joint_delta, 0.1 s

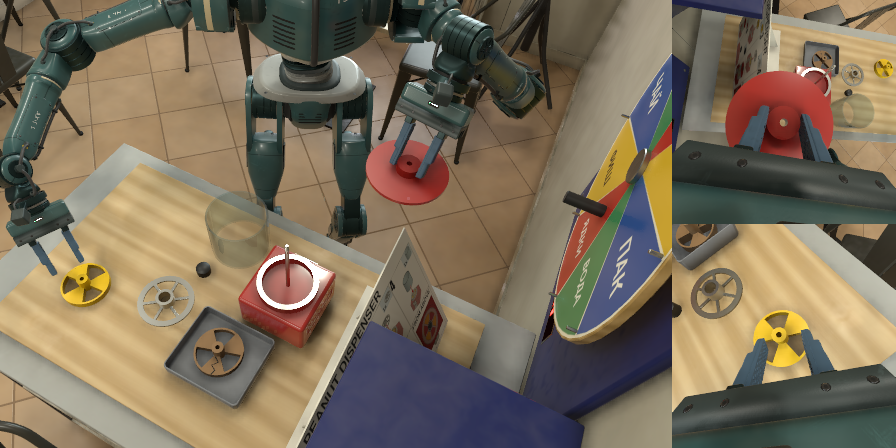R joints 36 72 -48 66 -65 50 -61, 517 -520 86, 53 35 -77, 55 -84 1, 45. L joints 79 36 -41 102 -105 101 18, 522 146 402, 45 -34 -83, -60 -80 0, 39. Torso joints 431. Base. Camera 1078 -46 1037, -56 8 -82, 5 100 6

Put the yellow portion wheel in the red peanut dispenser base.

R495474492492488480501500 L500500500500500500500490 B500500500
